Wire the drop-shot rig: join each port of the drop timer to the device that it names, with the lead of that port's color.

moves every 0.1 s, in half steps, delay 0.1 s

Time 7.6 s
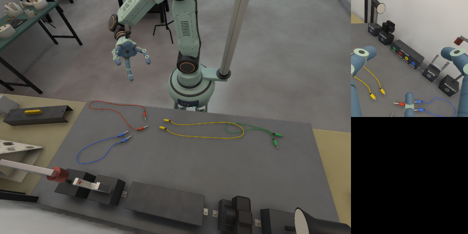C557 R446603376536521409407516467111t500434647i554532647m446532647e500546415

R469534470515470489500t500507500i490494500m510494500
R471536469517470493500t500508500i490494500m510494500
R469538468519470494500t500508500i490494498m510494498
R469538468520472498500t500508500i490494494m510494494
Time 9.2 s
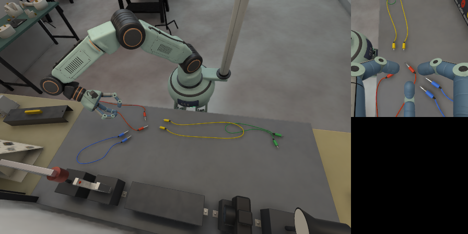C557 R422641348574567492445553435032t500472634i519511632m481511632e450572392

R472556459526484521500i501500500m499500500
R470560459526486523500
R469564457524488524500
R469572455523488526500
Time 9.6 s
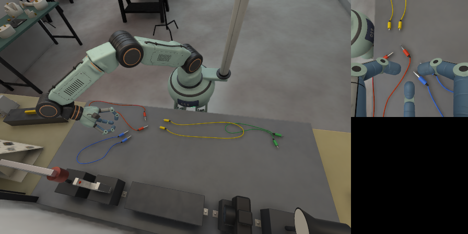C557 R415654340562577514444556439030t500476633i520511632m480511632e446585382

R471576455523488526500
R477574461520492523500
R482566470514494518500
R491552484512496511500
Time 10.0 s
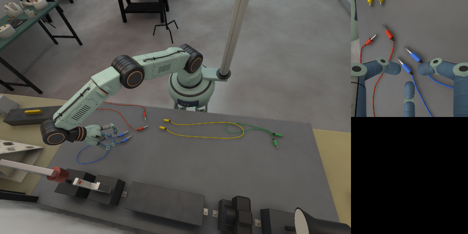C557 R409671331546583531439556444030t500477633i520511632m480511632e443602371

R498540492508498506500
R499522498505498503500
R500506500
hold
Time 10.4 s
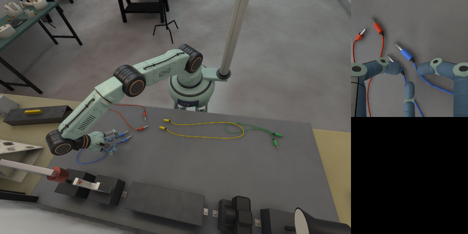C557 R408678330542583537438556446030t500477633i520511632m480511632e443610367

hold
E498509
E493532
E487563
E483585
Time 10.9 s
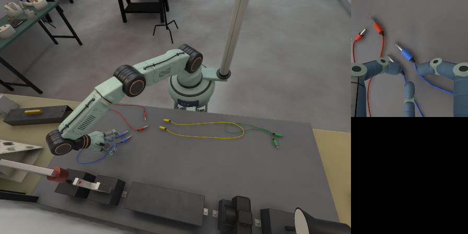C557 R408678330542583537438556446030t500477633i520511632m480511632e443610367

E483589
E487568
hold
hold
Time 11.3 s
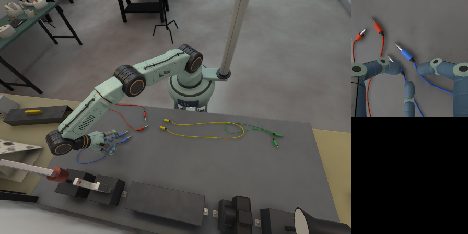C557 R408678330542583537438556446030t500477633i520511632m480511632e443610367

hold
hold
hold
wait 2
R509508505501498497500
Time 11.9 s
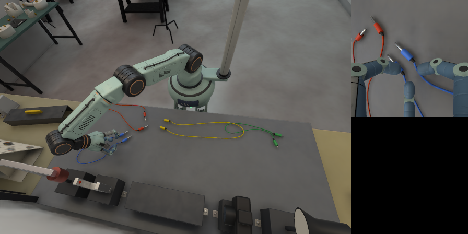C557 R408678330542583537438556446030t500477633i520511632m480511632e443610367

R517516508505498496500
R521518508506498493500
R519518509506498493500t500505499i496498500m504498500
R515520511505498496500
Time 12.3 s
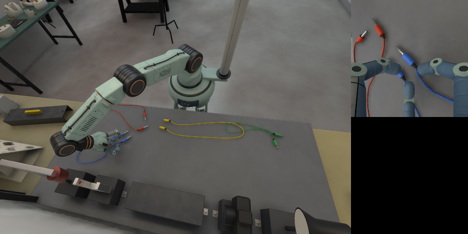C557 R411680331544580540440560446030t500477633i520511632m480511632e444610366

R513524510i496498500m504498500
R507522506t500503500i496498500m504498500
R503516503t500503500i496498500m504498500
R500512500t500503500i496498500m504498500
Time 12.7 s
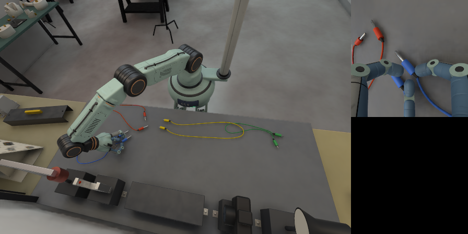C557 R414685333546579542442562447020t500482632i515509632m485509632e445609366

R500508500t500504500i496498500m504498500
R500506500t500504500i496498500m504498500
R500506500t500504500i496498500m504497500
R500506500t500504500i498499500m502499500
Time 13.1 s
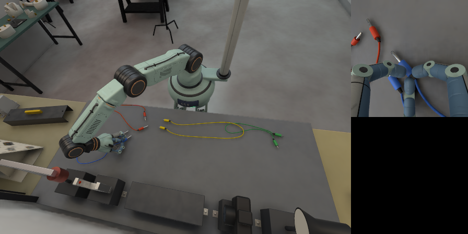C557 R414687333546579542442562447010t500486632i511506632m489506633e444610366

R500508500t500503498i495498497m505497496
Rt500504498m506497496
hold
Ri495498497
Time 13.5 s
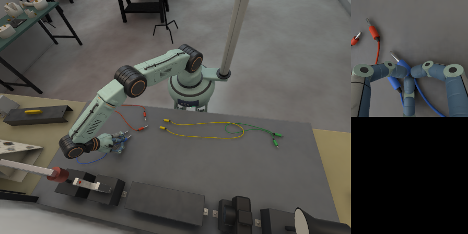C557 R414687333545579541442562447008t500487631i510505632m489505633e444610365

hold
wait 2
R501504502
R501500502
R501494502
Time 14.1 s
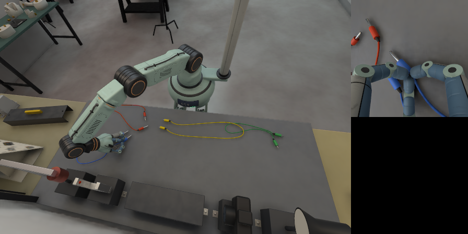C557 R414687333546579542442562447005t500489630i510505632m490505633e444610365

R500490500
R500482500t500502499i494497496m506497495
R500474500t500502499i493497496m507497495
R500468500t500502499i492497495m508497495
